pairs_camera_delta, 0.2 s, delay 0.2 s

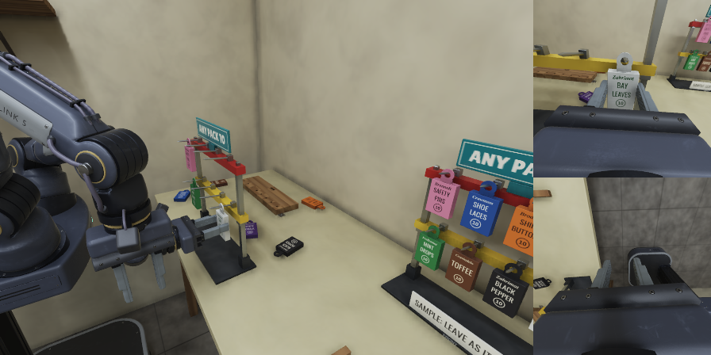R -201 180 456, 2 92 38, -84 22 -49, 40. L -131 128 781, 84 -22 49, 54 31 -79, 50. Base. Camera 559, -2 -92 -38

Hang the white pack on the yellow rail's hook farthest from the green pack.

R: position x=+0 y=+0 z=+0 | L: position x=-1 y=-1 z=-1 grip=+10 | base forward=+0 left=+0 turn_left=+0.0
